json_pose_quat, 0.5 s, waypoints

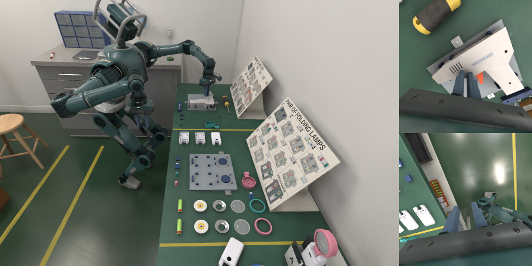R 330 -409 120, 0 1 -100, -98 -19 -1, 29. L 528 118 57, -1 0 -100, -48 -87 0, 8. Base. Camera 761 -1130 695, -17 78 -61, 97 24 4
{"right": {"position": [0.330, -0.409, 0.120], "rotation": [0.006, -0.772, 0.635, 0.003], "gripper": 0.029}, "left": {"position": [0.528, 0.118, 0.057], "rotation": [0.001, 0.968, -0.250, -0.003], "gripper": 0.008}, "base": [0.000, 0.000, 0.000]}

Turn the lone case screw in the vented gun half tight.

{"left": {"position": [0.528, 0.117, 0.057], "rotation": [0.000, 0.939, -0.343, -0.003], "gripper": 0.000}}
